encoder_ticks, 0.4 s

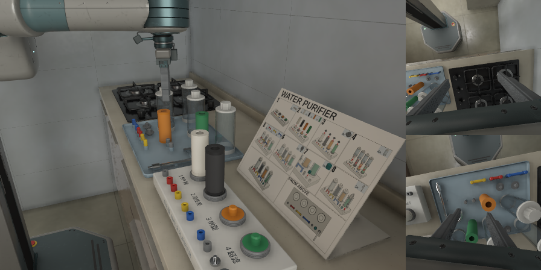R joints 91 33 -97 115 -92 84 -79, 528 -120 208, 0 -1 -100, 33 95 -1, 68. L joints 124 77 -90 127 -63 111 -125, 381 416 451, 0 0 -100, 0 100 0, 128. Torso joints 789. Base. Camera 239 -1180 532, 34 85 -40, 93 -38 -1
3080,2424,947,3358,997,3008,1151,68,3459,2925,1025,3491,1333,3314,626,128,789,0,0,2048

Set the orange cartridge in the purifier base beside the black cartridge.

3036,2341,930,3315,950,2982,1215,68,3460,2923,1025,3491,1335,3314,628,128,789,0,0,2048
